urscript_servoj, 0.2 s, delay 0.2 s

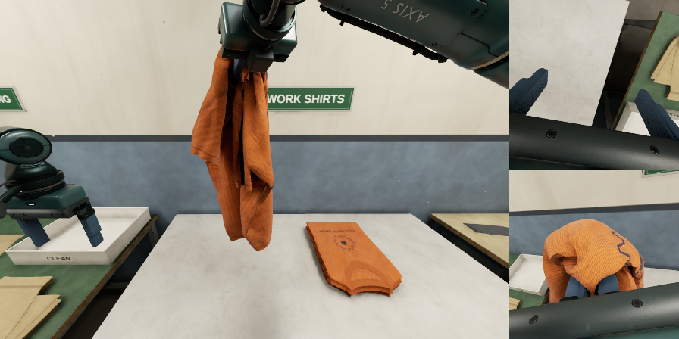R joints 131 18 -81 86 -107 71 -123, 526 26 1529, 88 32 -35, 34 -94 1, 9. L joints -23 116 27 102 114 -87 23, 407 404 1191, 0 0 -100, 0 100 0, 110. Torso joints 504. Base. Head 0 22. Camera 122 0 1470, 93 0 -37, 0 -100 0
servoj([2.2942, 0.3175, -1.4194, 1.4949, -1.8727, 1.2368, -2.1492]) # right
rq_move(234) # right
servoj([-0.4029, 2.0310, 0.4800, 1.7784, 1.9898, -1.5183, 0.3971]) # left
rq_move(0) # left
set_torso([0.504])
set_base([0.000, 0.000, 0.0000])
set_head([-0.0007, 0.3835])

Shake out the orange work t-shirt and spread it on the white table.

servoj([2.3481, 0.2260, -1.3705, 1.2541, -1.7246, 1.3304, -2.3360]) # right
rq_move(242) # right
servoj([-0.4038, 2.0304, 0.4796, 1.7769, 1.9895, -1.5179, 0.3954]) # left
set_base([0.000, 0.000, -0.0001])
set_head([-0.0007, 0.3859])
